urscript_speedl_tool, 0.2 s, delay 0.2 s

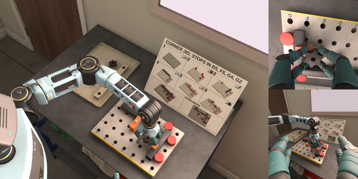R 13 872 278, 16 15 98, 99 2 -16, 112, tips 19 -66 131, 19 66 131, -19 66 131, -19 -66 131. L 62 1099 542, 0 100 0, -87 0 50, 20, tips 20 17 130, 19 -19 130, -19 -18 130, -19 18 130. Base. Camera 1192, 0 81 59, 100 0 0

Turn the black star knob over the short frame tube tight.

speedl(in_tool([0.000, 0.000, 0.000, 0.00, 0.00, 0.00]), a=5) # right
rq_move(0) # right
set_thumb([0.000, 0.000, 0.000]) # right
set_index([0.000, 0.000, 0.000]) # right
set_middle([0.000, 0.000, 0.000]) # right
set_ring([0.000, 0.000, 0.000]) # right
speedl(in_tool([-0.001, 0.004, -0.002, 0.00, 0.00, -0.13]), a=5) # left
rq_move(192) # left
set_thumb([0.001, 0.027, 0.002]) # left
set_index([0.000, -0.020, 0.001]) # left
set_middle([0.000, -0.025, 0.005]) # left
set_ring([0.000, 0.023, 0.006]) # left
set_base([0.000, 0.000, 0.00])
